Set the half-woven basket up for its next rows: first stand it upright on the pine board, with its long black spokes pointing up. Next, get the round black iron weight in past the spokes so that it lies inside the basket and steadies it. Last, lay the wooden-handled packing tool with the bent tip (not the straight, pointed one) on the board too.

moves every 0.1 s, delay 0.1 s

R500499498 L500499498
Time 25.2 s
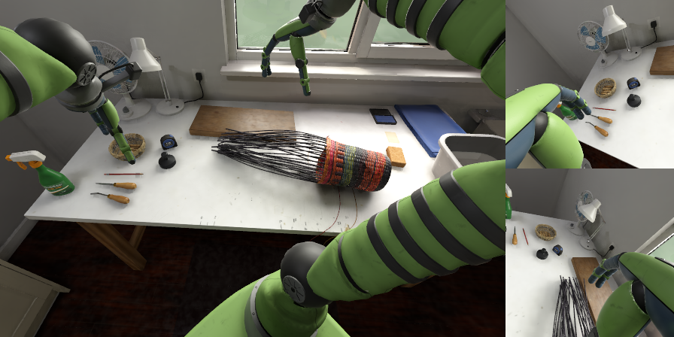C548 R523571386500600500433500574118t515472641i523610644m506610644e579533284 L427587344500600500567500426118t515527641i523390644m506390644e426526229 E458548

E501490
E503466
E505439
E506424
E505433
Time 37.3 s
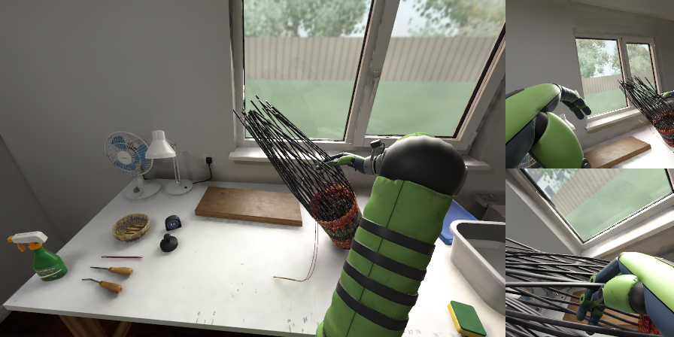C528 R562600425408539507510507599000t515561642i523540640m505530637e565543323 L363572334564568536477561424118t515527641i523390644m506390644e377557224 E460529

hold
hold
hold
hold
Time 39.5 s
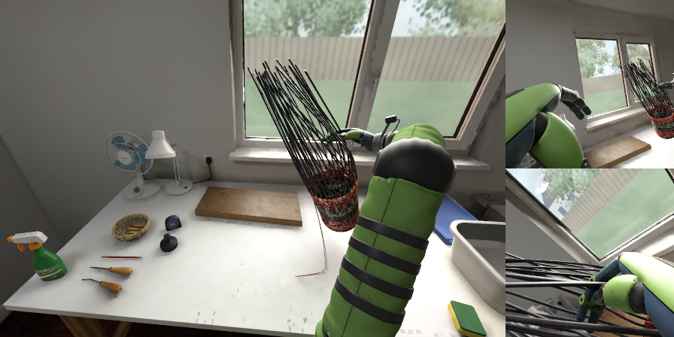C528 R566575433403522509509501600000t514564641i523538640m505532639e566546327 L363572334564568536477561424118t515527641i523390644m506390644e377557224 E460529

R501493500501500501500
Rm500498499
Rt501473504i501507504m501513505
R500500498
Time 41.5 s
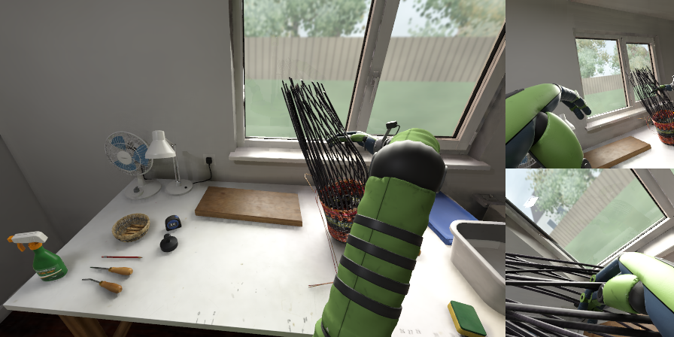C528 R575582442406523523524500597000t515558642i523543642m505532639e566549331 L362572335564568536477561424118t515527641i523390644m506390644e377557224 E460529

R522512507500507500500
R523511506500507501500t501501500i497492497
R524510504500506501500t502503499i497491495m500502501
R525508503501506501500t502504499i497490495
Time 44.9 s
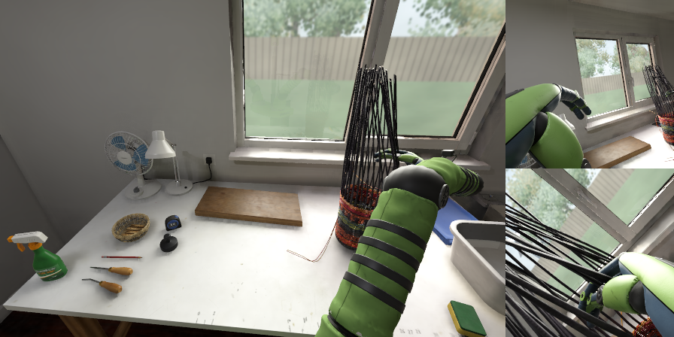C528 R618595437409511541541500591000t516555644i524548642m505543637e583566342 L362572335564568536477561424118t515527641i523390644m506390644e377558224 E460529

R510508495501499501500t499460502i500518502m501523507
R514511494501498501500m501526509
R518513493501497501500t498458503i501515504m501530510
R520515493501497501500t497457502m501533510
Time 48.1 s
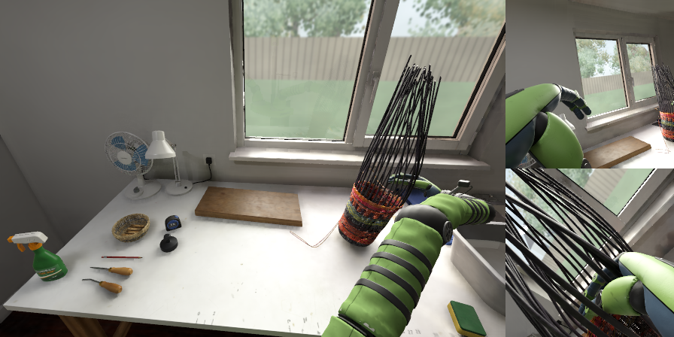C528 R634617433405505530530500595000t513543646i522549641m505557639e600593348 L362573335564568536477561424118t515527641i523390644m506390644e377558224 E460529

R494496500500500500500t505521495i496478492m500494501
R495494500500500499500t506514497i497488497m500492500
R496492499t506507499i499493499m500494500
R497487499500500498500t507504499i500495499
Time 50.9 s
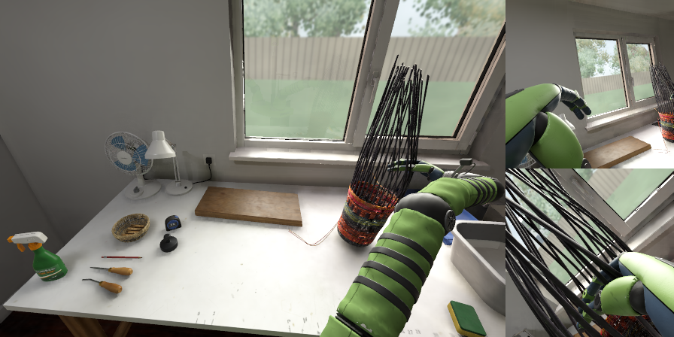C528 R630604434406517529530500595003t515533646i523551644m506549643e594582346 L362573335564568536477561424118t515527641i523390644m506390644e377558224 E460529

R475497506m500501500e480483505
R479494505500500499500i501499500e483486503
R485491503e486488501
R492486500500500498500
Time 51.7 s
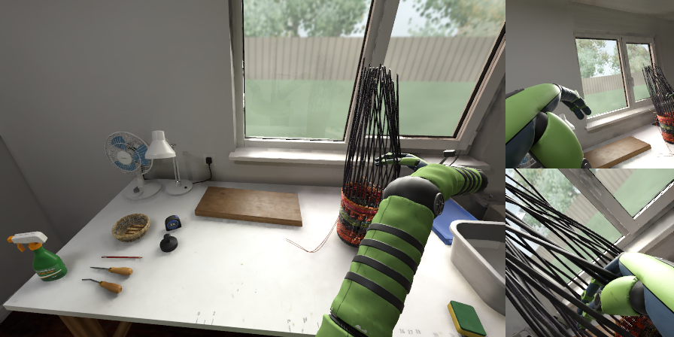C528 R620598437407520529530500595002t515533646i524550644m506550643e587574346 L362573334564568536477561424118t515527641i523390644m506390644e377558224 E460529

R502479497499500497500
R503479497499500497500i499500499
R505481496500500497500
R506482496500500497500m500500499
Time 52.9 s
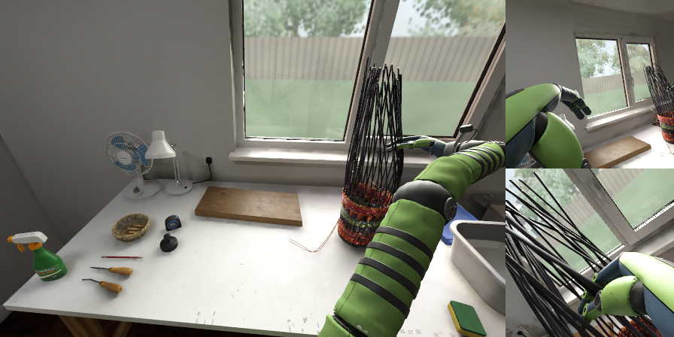C528 R627583435409531529530500595003t515533646i523551644m506550643e592576343 L362573335564568536477561424118t515527641i523390644m506390644e377558224 E460529

R511494495499500498500
R512495495500500498500i501499499
R510495495500500498500
R507496496m501501500
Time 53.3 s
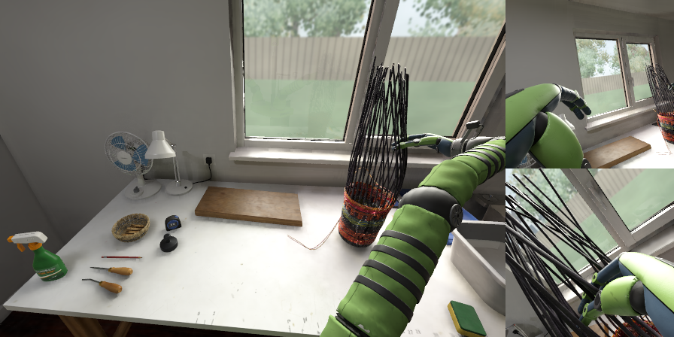C528 R631582434410534528530500595002t515533646i523550644m506550644e597581342 L362573335564568536477561424118t515527641i523390644m506390644e377558224 E460529

Ri500499500
hold
Ri499499500m500500499
hold
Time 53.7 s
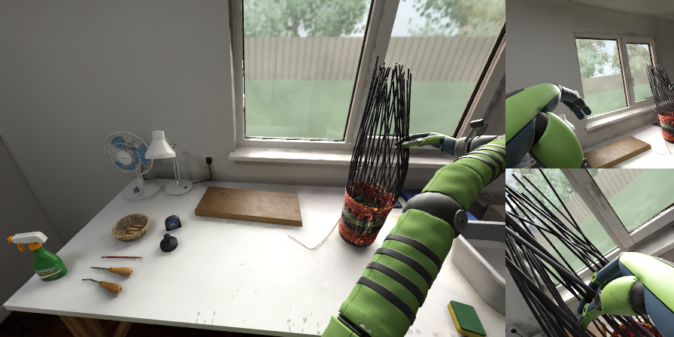C528 R632581433410534528530500595003t515533646i524550644m507550644e598582342 L362573335564568536477561424118t515527641i523390644m506390644e377558224 E460529

hold
hold
Ri500499500m499501501
R500498497
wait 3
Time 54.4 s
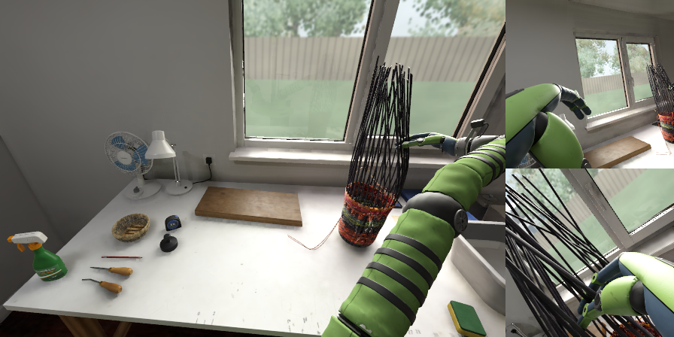C528 R632581433410534528530500595003t515533646i523550644m506551644e598582342 L362573335564568536477561424118t515527641i523390644m506390644e377558224 E460529

R501498498501503500500t500497500i500502500m500503500
R502498499502505500500i500503500
R502497500503507499500m500504500
R502497500503507499500
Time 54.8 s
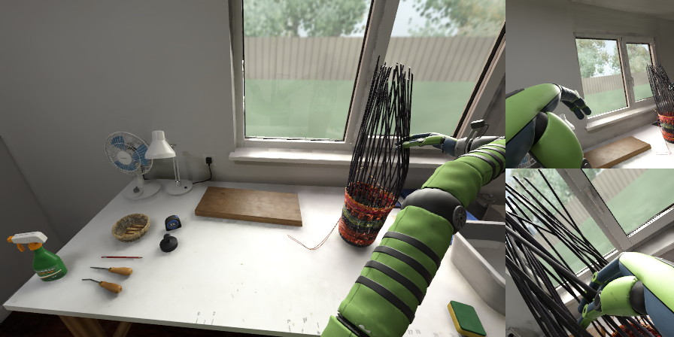C528 R633581434412534533534499594007t515531646i523553644m506553644e595578342 L362573334564568536477561424118t515527641i523390644m506390644e377558224 E460529

R503498500503507499500m501501500
R503498500502507499500
R502498500502505499500i499500499
hold
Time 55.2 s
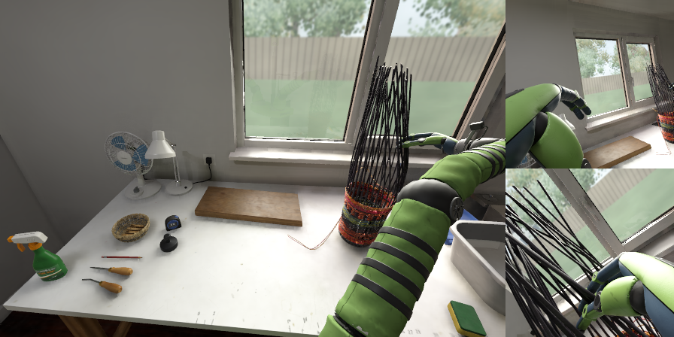C528 R634581435415534540541496591008t515531646i523553644m507554644e591572341 L362573335564568536477561424118t515527641i523390644m506390644e377558224 E460529

Rm500499500
hold
hold
R502498500i501499500m499500500
R505498503
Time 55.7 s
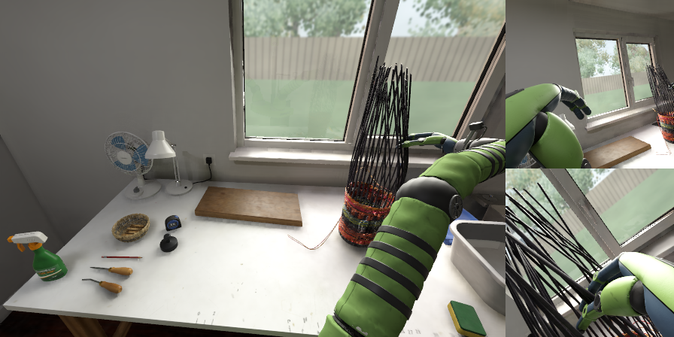C528 R634581435415534541542495591008t515531646i523554643m506553644e591572341 L362573335564568536477561424118t515527641i523390644m506390644e377558224 E460529

R507497505
R508497506i500499500
R508497506
R507497506i500498500
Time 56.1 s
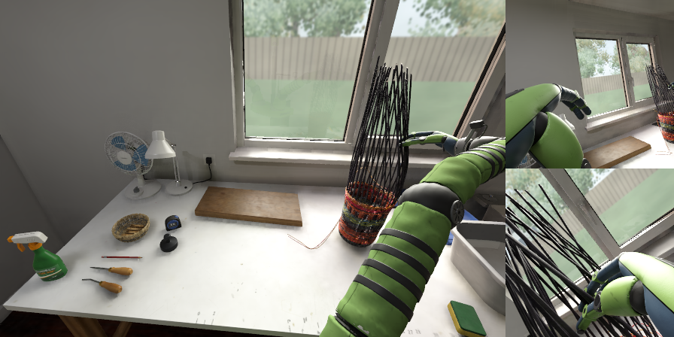C528 R637580438415534541542495591007t515531646i523553644m506553644e595577342 L362573335564568536477561424118t515527641i523390644m506390644e377558224 E460529

hold
hold
Rm501500500
hold
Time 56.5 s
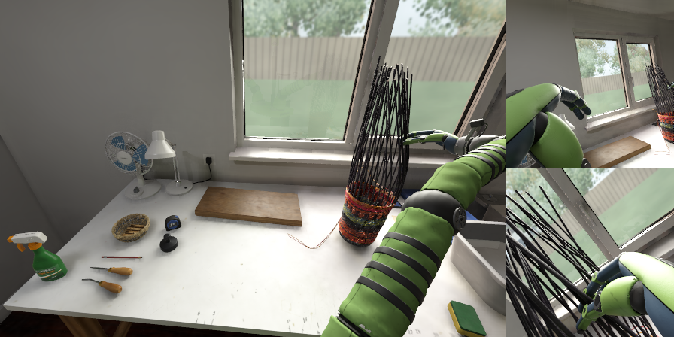C528 R638580439415534541542495591007t515531646i523552644m506553644e597580342 L362573335564568536477561424118t515527641i523390644m506390644e377558224 E460529

R500498498i499500500
hold
hold
hold
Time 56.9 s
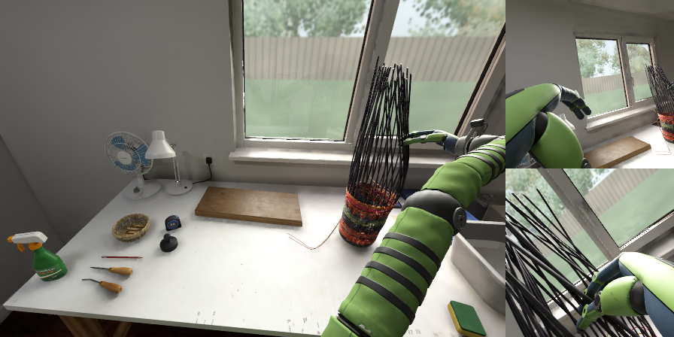C528 R638580439415534541542495591007t515531646i523552644m507553644e597581342 L362573335564568536477561424118t515527641i523390644m506390644e377558224 E460529

Rt500502500m500498500
Rt500505499m500495500
hold
Rt500505499i501500500m500495500
Rt500502500i500497499m499500500
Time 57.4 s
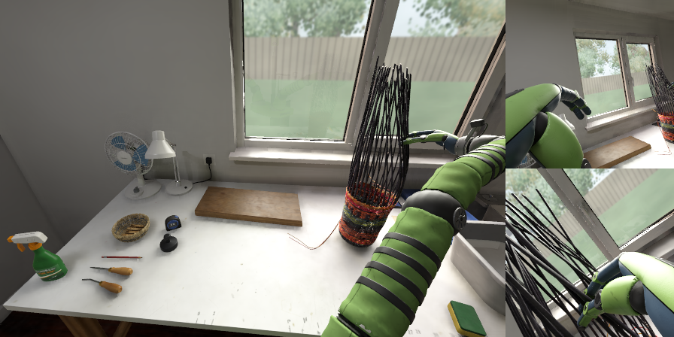C528 R638580439415534541542495591000t515536646i523553644m507548644e597580342 L362573335564568536477561424118t515527641i523390644m506390644e377558224 E460529

Rt500511499i499491496m499497498
Rt501521497i497485493m499495496
Rt502526495i497484492m500493496
Rt502526495i497483493m500492497
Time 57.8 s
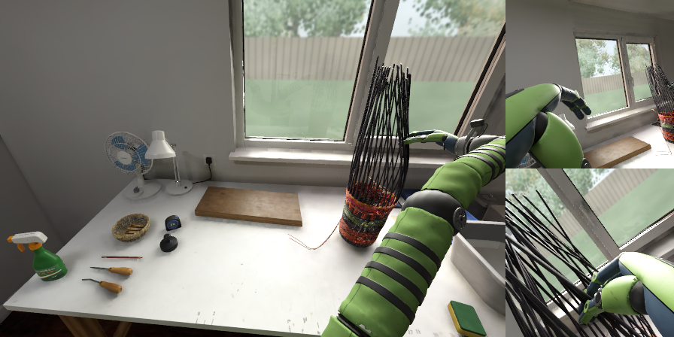C528 R638580439415534541542495591000t516541645i523551643m506547642e597580342 L362573335564568536477561424118t515527641i523390644m506390644e377558224 E460529

Ri497482493
Rm500491496
Rt501524495i495481492
hold
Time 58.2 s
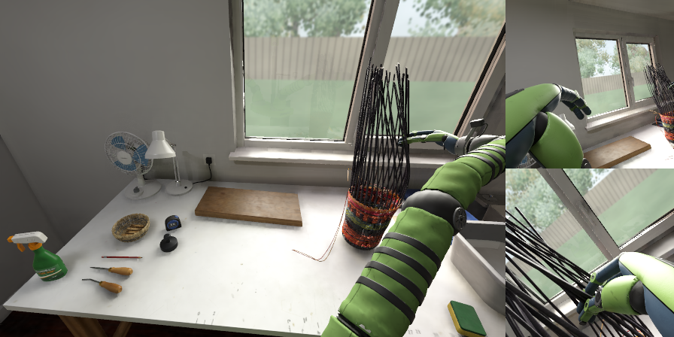C528 R638580439415534541542495591000t516542645i525549644m507545643e597580342 L362573335564568536477561424118t515527641i523390644m506390644e377558224 E460529

Rt501525494m499491496
Rt501526494
Rt502527494
Rm499491496
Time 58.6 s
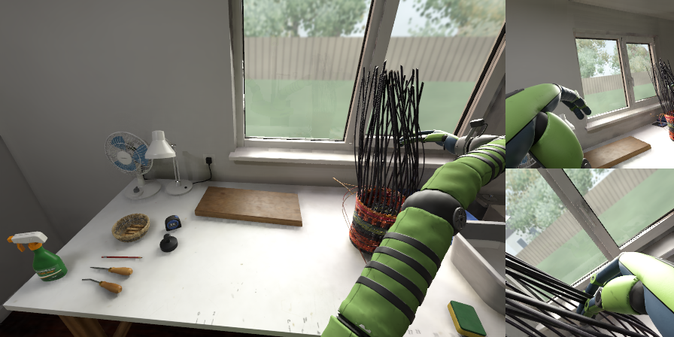C528 R638580439415534541542495591000t516542645i524548644m507545643e597580342 L362573334564568536477561424118t515527641i523390644m506390644e377558224 E460529

hold
hold
hold
hold
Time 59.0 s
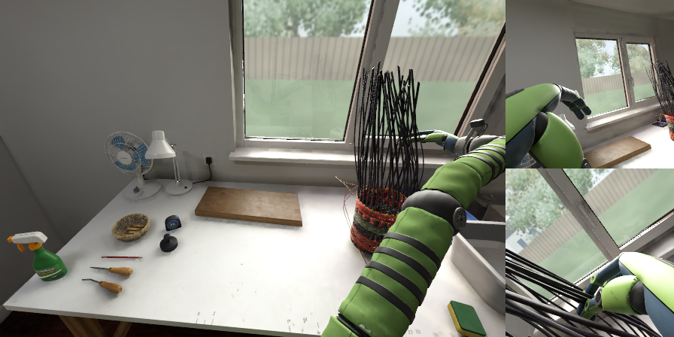C528 R638580439415534541542495591000t516542645i524548644m506545643e597580342 L362573334564568536477561424118t515527641i523390644m506390644e377558224 E460529

hold
hold
R495497496
R489495494501500499500
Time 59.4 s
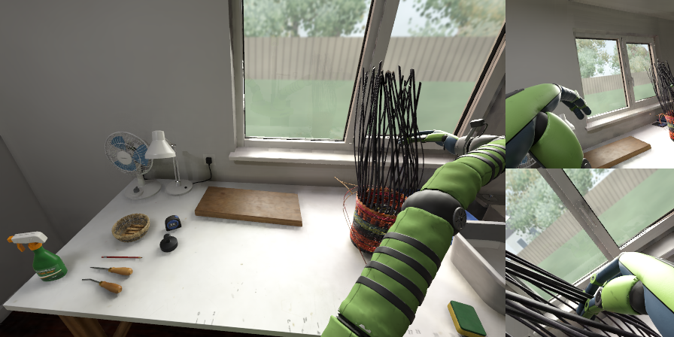C528 R637580439415534541542495591000t516542645i524548644m506545643e597580342 L362573334564568536477561424118t515527641i523390644m506390644e377558224 E460529

R481492491502500498500
R475491489502500496500e467463497
R471490486503500496500
R468489485503500495500
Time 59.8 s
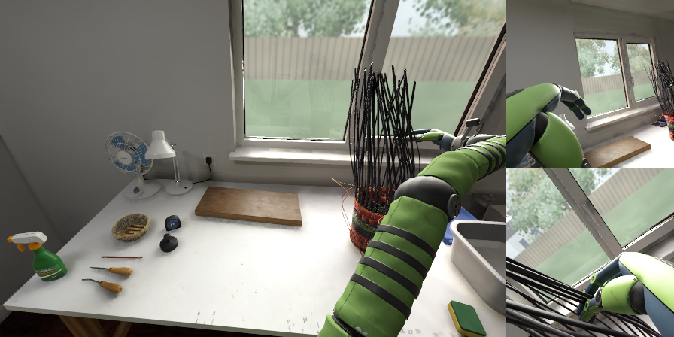C528 R630578436416535542542492590000t515542645i524548644m506545643e586568341 L362573334564568536477561424118t515527641i523390644m506390644e377558224 E460529

R467487484503500495500
R465486486503500495500
R466486488503501495500
R465486490503502495500
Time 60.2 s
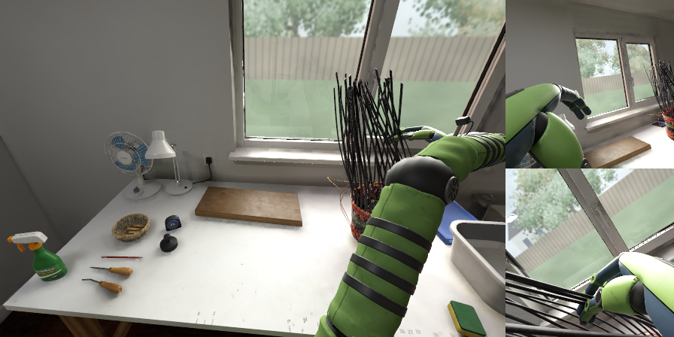C528 R619575432419538544542486590000t515542645i524548644m506545643e576554333 L362573334564568536477561424118t515527641i523390644m506390644e377558224 E460529

R465485492502503495500
R464483494502504496500
R464482497502505496500
R464481499503507496500
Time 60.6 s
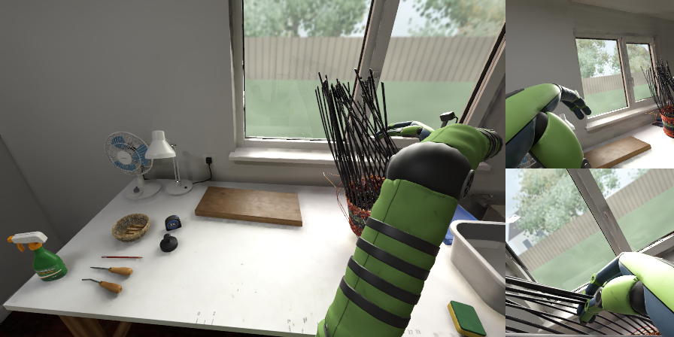C528 R608570431423540549546482587000t515542645i524548644m506545643e569544321 L362573335564568536477561424118t515527641i523390644m506390644e377558224 E460529

R463480501503508495500
R463479502502508495500
R466480503502508495500
R470482503502507496500
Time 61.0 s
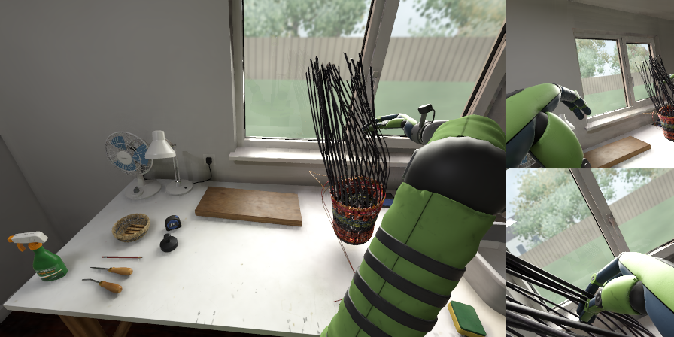C528 R596564433430543557552477582000t515542645i524548644m506545643e565537306 L362573335564568536477561424118t515527641i523390644m506390644e377558224 E460529

R476486503502506497500
R482488502501504498500
R489492500m499491495
R495495499501501499500
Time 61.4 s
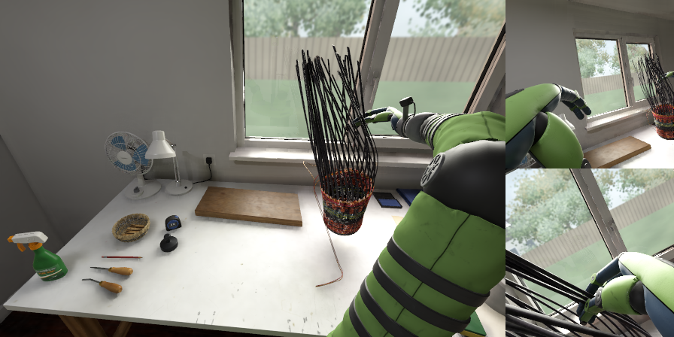C528 R589561434434544561556475579000t515542645i524547644m506545643e565535299 L362573335564568536477561424118t515527641i523390644m506390644e377558224 E460529

hold
hold
hold
R500498498500500500500
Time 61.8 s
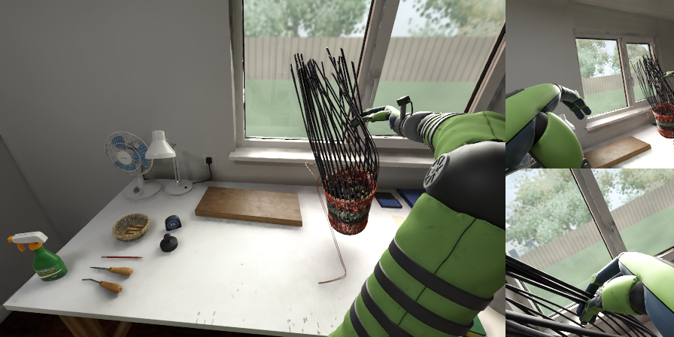C528 R588561435435544562556474578000t515542645i524547643m505545643e565535298 L362573335564568536477561424118t515527641i523390644m506390644e377558224 E460529

hold
hold
hold
hold
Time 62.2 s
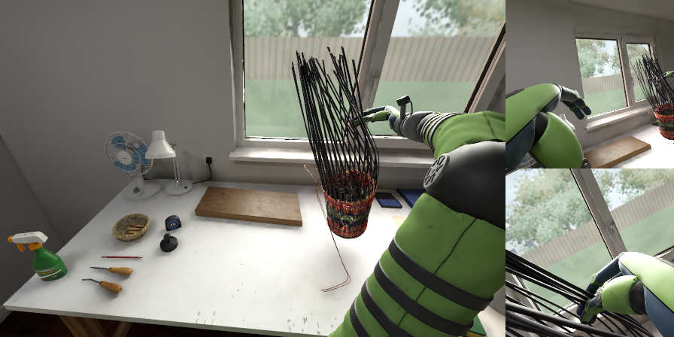C528 R588561435434544562557474578000t515542645i524547643m505545643e565535298 L362573335564568536477561424118t515527641i523390644m506390644e377558224 E460529

hold
hold
hold
hold
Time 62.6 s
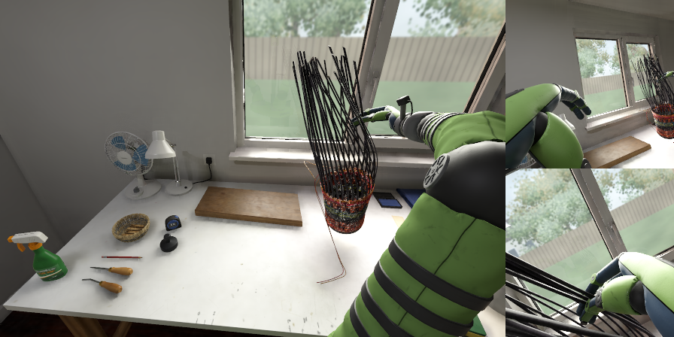C528 R588561435434544562557474578000t515542645i524547643m505545643e565535298 L362573335564568536477561424118t515527641i523390644m506390644e377558224 E460529

Rt502526494
hold
hold
hold
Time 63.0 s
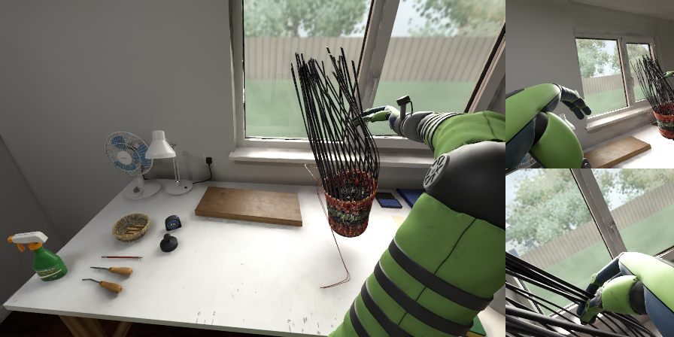C528 R588561435434544562557474578000t514542645i524547643m505545643e565535298 L362573335564568536477561424118t515527641i523390644m506390644e377558224 E460529

Rt503526494
hold
hold
hold
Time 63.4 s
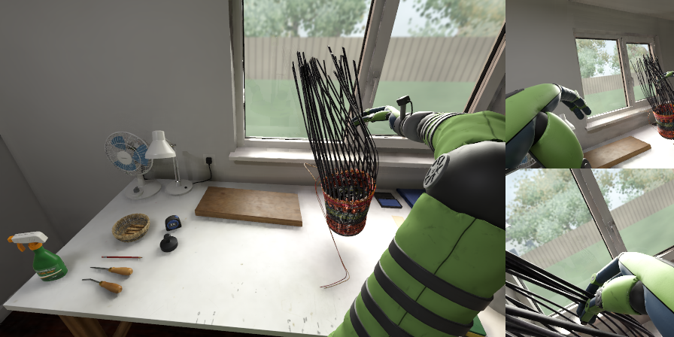C528 R588561435434544562557474578000t515542645i524547643m505545643e565535298 L362573335564568536477561424118t515527641i523390644m506390644e377558224 E460529

hold
hold
hold
hold
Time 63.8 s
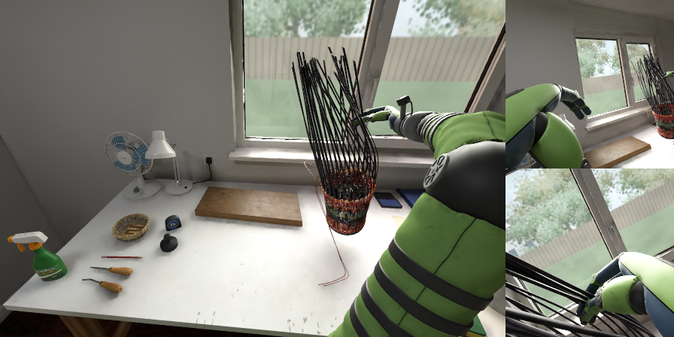C528 R588561435434544562557474578000t515542645i524547643m505545643e565535298 L362573335564568536477561424118t515527641i523390644m506390644e377558224 E460529

Rt502526494
hold
Rm500491496
hold
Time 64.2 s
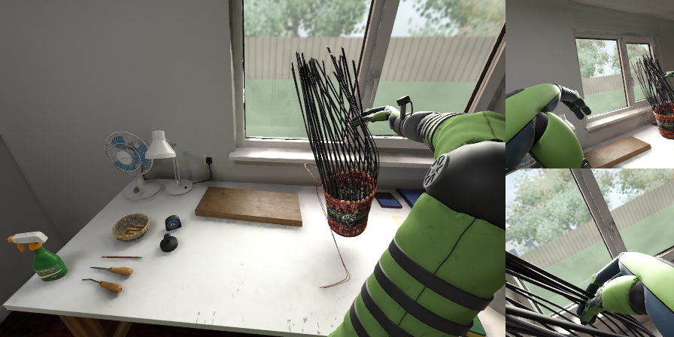C528 R588561435434544562557474578000t514542645i524547643m505545643e565535298 L362573335564568536477561424118t515527641i523390644m506390644e377558224 E460529

hold
hold
hold
hold
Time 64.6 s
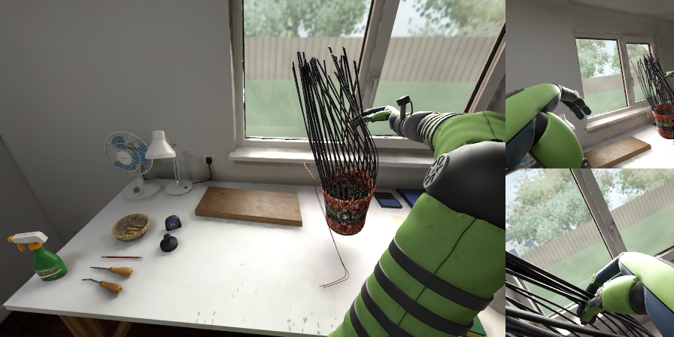C528 R588561435434544562557474578000t514542645i524547643m505545643e565535298 L362573335564568536477561424118t515527641i523390644m506390644e377558224 E460529

hold
R501496498 L500497498
R501489498e500492499 L500491498e500492500
R500480498e500483499 L500482498e500483500
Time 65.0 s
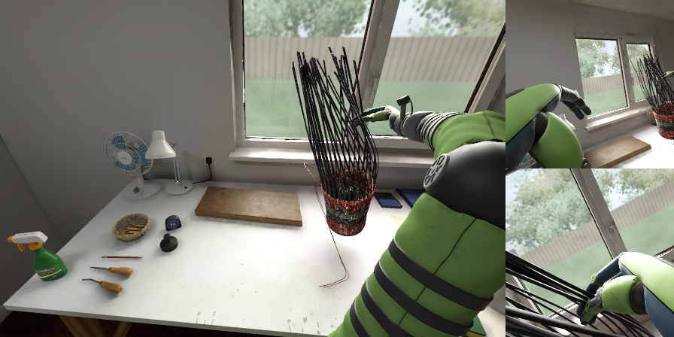C528 R589560435434544562557474578000t514542645i524547643m505545643e565535298 L362572334564568536477561424118t515527641i523390644m506390644e377558224 E460529

R500473498e500475499 L500475498e500475500
R500473497e500473500 L500474498e500474500
R500478498e500478500 L500479499e500479500
R500486498 L500487499
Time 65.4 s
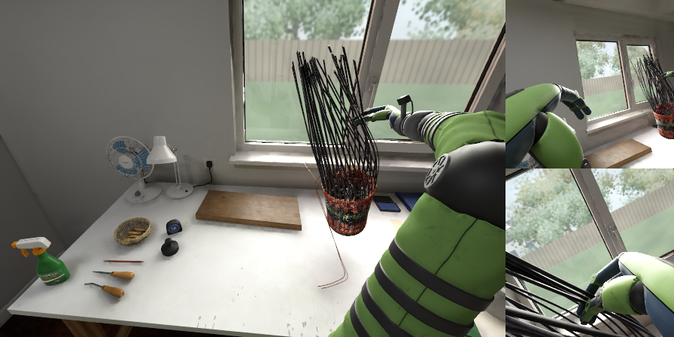C528 R588561434434544562557474578000t514542645i524547643m505545643e565535298 L362572335564568536477561424118t515527641i523390644m506390644e377558224 E460529

hold
hold
hold
hold
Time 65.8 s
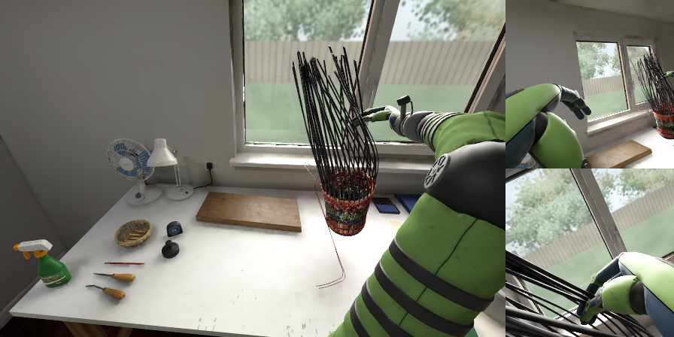C528 R588561434434544562557474578000t514542645i524547643m505545643e565535298 L362572335564568536477561424118t515527641i523390644m506390644e377558224 E460529

Rt502526494
hold
hold
hold
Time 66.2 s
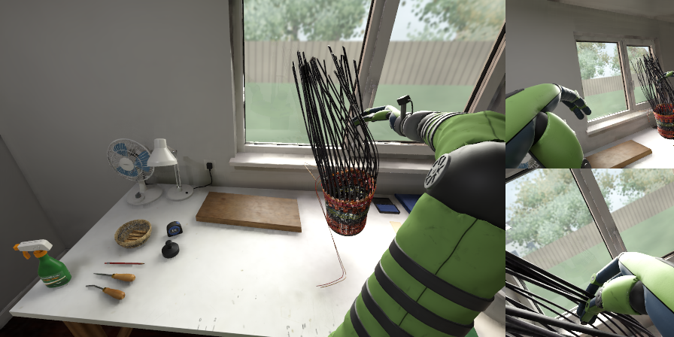C528 R588560434434544562557474578000t514542645i524547643m505545643e565535298 L362572335564568536477561424118t515527641i523390644m506390644e377558224 E460529

hold
hold
hold
Re503501498
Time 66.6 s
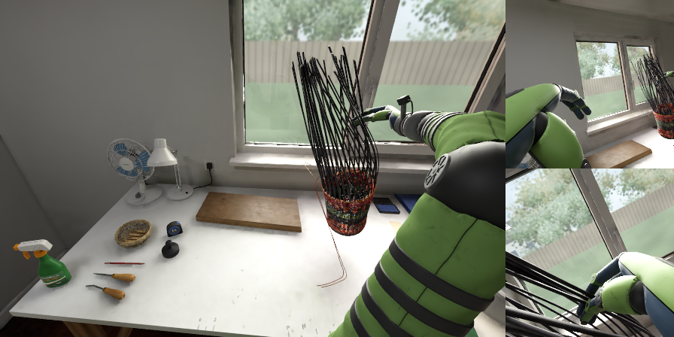C528 R588560434434544562557474578000t514542645i524547643m505545643e565535298 L362572335564568536477561424118t515527641i523390644m506390644e377558224 E460529

hold
Re508502495
hold
Ri495484492e511502493
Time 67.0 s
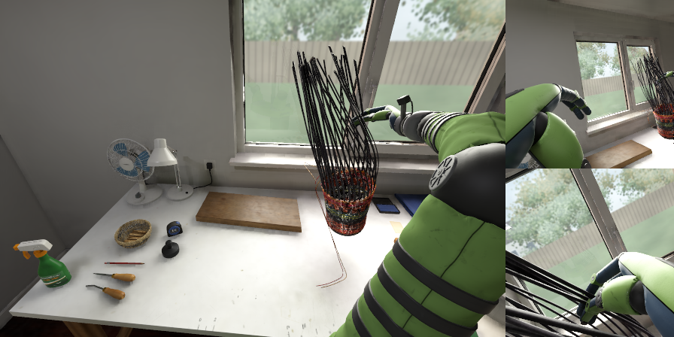C528 R588560434434544562556474578000t514542645i524547643m505545643e567536297 L362572335564568536477561424118t515527641i523390644m506390644e377558224 E460529

Re511503493
Re513504493
Rt502526494e512504494
Re512504493
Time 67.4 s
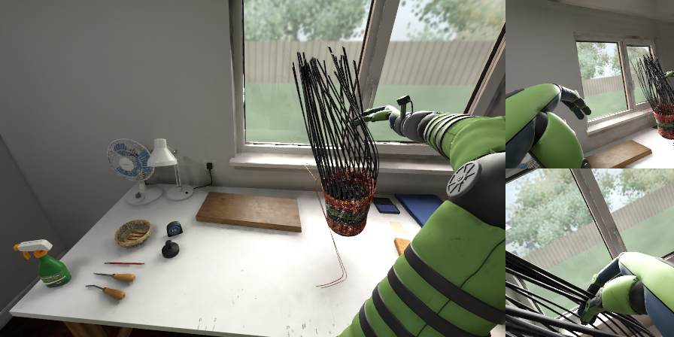C528 R588560434434544561556474578000t514542645i523548644m505545643e571537295 L362572335564568536477561424118t515527641i523390644m506390644e377558224 E460529

Re513504493
Re514505493
Re515506493
Re515507493
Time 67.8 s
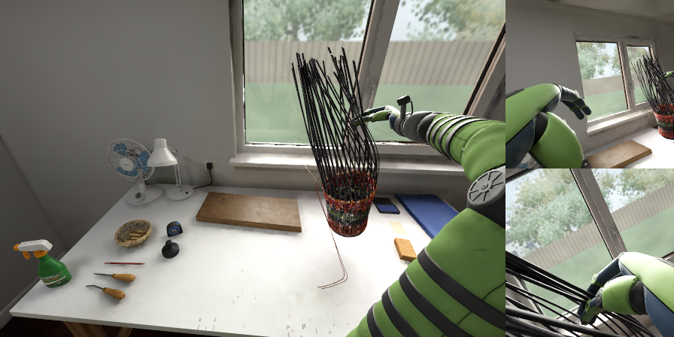C528 R588561434434544562557474578000t514542645i522548644m505545643e575539292 L362573335564568536477561424118t515527641i523390644m506390644e377558224 E460529

Re516507493
Rt501526494e516507493
Re516508493
R498498500500501500500e513507495
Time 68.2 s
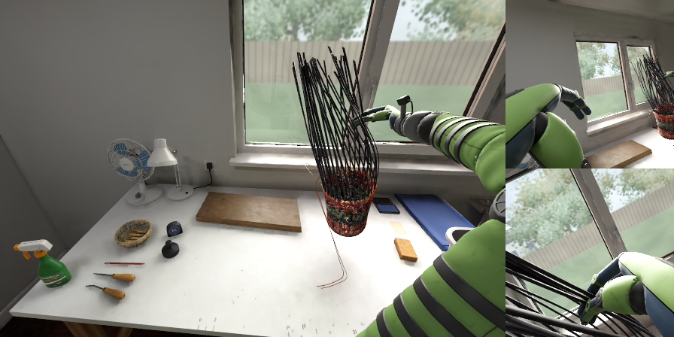C528 R588561434434544561557475578000t514542645i522547644m505545643e581541290 L362572335564568536477561424118t515527641i523390644m506390644e377558224 E460529

R494499503500503500500e508505497
R488499508500504500500e502501500
R482499512501506499500e496498504
R475499518501508499500e490495508
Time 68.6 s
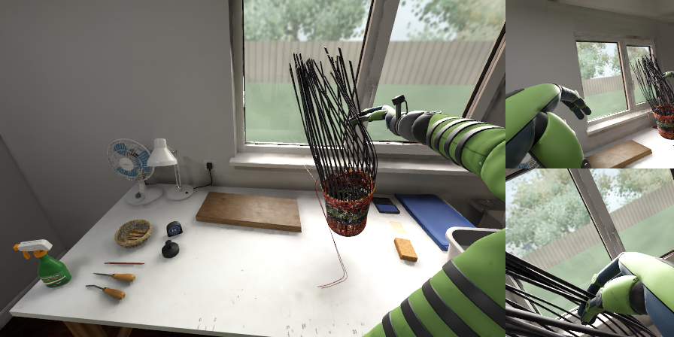C528 R585561437437544564560475576000t514542645i522547644m505545643e582542290 L362572335564568536477561424118t515527641i523390644m506390644e377558224 E460529

R470500522500511499500e485493512
R466500526500512500500e481492516
R463501528500513500500
R462500530501513500500
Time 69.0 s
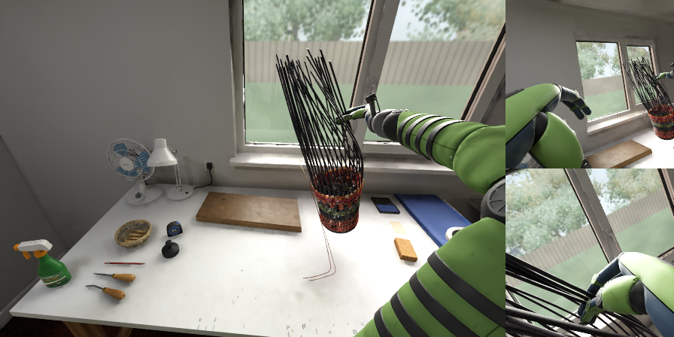C528 R575562446446544572569475568000t514542645i522547644m505545643e576540294 L362572335564568536477561424118t515527641i523390644m506390644e377558224 E460529

R460500530501514500500
R461501531501514500500
R461502531500514500500
R462503531500513500500
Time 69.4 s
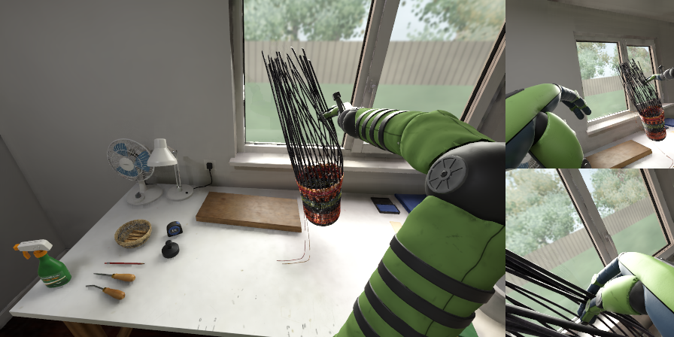C528 R563562458458544580579474556000t514542645i522547644m505545643e565536304 L362572335564568536477561424118t515527641i523390644m506390644e377558224 E460529

R462502529500512500500 L501499498
R464501528500512500500
R464500527501511500500
R465500527501511500500
